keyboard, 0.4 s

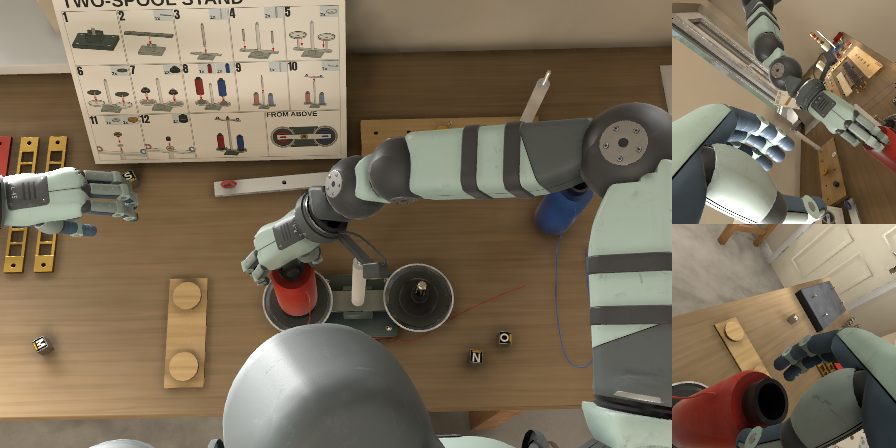R -73 958 292, 0 100 0, -96 1 -28, 55, tips 13 4 104, 20 72 105, 5 72 105, -8 34 55. L -261 798 299, 41 91 10, -88 42 -21, 45, tips 13 -11 105, 18 -68 106, 3 -68 106, -10 -69 102. Base. Camera 1935, -1 94 35, 100 1 0

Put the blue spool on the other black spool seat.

R> r9 x3 ring 0 -1 1
